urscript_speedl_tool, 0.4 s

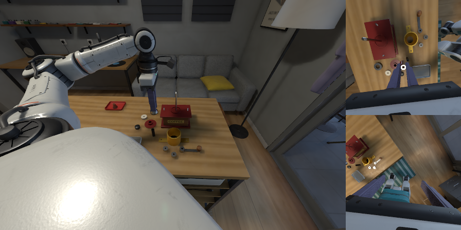R 247 69 92, 0 100 0, 68 0 -73, 128. L -87 324 415, 0 100 -1, -2 -1 -100, 17. Base. Head 47 42. Camera 504, 0 67 74, 100 0 0

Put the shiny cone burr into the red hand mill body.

speedl(in_tool([0.000, 0.000, 0.000, 0.00, 0.00, 0.00]), a=5) # right
rq_move(0) # right
speedl(in_tool([0.160, -0.136, -0.140, 0.00, 0.00, 0.00]), a=5) # left
rq_move(255) # left
set_base([0.000, 0.000, 0.000])
set_head([0.00, 0.00])
